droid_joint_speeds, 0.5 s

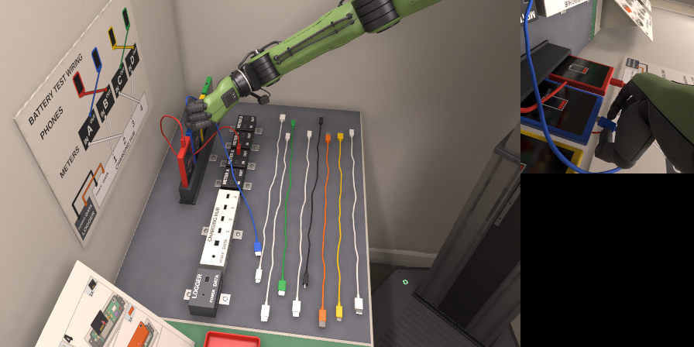R joints -6 50 41 32 -22, 418 -681 171, 57 -73 -38, 80 60 4, 7, tips 18 31 106, 18 63 108, 6 43 74, -10 40 66. Torso joints 922. Base. Camera 840 26 824, -47 -50 -73, -73 69 0

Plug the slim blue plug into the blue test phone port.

[0.00, 0.01, 0.01, -0.01, 0.01, 0.93, 0.000, 0.000, 0.000, 0.000, 0.000, 0.000, 0.000, 0.000, 0.000, 0.000, 0.000, 0.000, -0.003, 0.000, 0.000, 0.000]
